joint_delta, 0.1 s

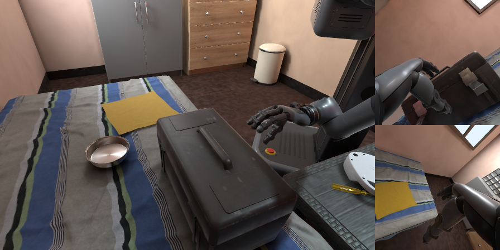R joints 87 44 -56 86 -118 88 -123, 606 2 482, 0 0 -100, 100 0 0, 96, tips 17 -13 122, 29 106 124, 6 107 125, -18 107 121. L joints -42 69 -50 113 -74 -99 148, 212 413 162, 57 52 -64, -46 -44 -77, 89, tips 17 7 123, 28 -99 125, 6 -99 124, -17 -100 121. Torso joints 397. Camera 218 972 543, 32 -76 -57, -92 -39 0

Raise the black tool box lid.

L504519542468527498534499t500500500i500500500m500500500r500500500
